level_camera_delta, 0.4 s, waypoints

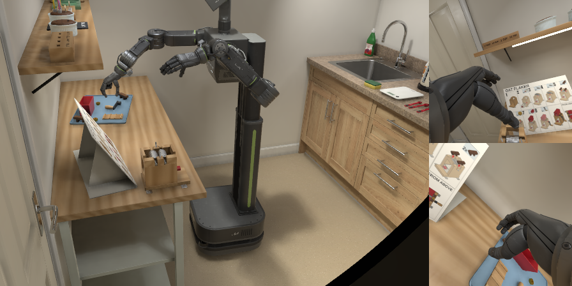R -507 725 1865, -4 100 -1, -94 -4 -34, 40, tips 12 13 105, 20 65 105, 5 65 105, -8 34 55, -18 33 50. L -154 473 1469, -61 79 11, 66 42 62, 81, tips 13 10 103, 18 -89 104, 3 -90 105, -11 -90 102, -24 -88 86. Base. Camera 924, 1 47 88, 100 -2 0

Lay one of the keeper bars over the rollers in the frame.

R501500499500500500499t500500500i500501500m500501500r500500500l500500500 L501500499500500500500 B514386392
